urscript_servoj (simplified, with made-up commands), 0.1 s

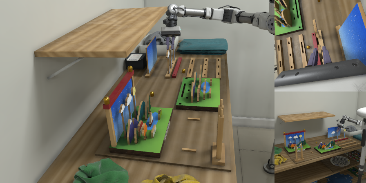R joints 54 86 -78 83 -68 87 -62, 805 -24 152, -1 50 -86, 100 3 1, 17. Torso joints 631. Base. Camera 513 1434 635, 30 -84 -45, -95 -29 -9
servoj([0.9440, 1.5083, -1.3582, 1.4487, -1.1939, 1.5229, -1.0772])
rq_move(216)
set_torso([0.631])
set_base([0.000, 0.000, 0.0000])

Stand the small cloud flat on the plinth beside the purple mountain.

sync()
